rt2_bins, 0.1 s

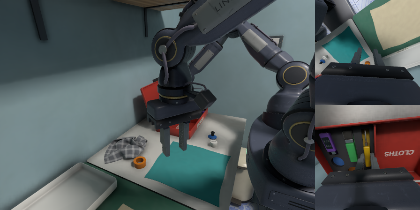R 501 -234 34, 0 0 -100, 0 100 0, 17. L 332 315 211, 0 -1 -100, 57 82 0, 35. Base. Camera 190 631 451, 47 -81 -36, -87 -49 -4

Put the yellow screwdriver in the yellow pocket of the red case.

0 128 128 128 128 128 128 181 128 128 128 128 128 128 174 128 128 128
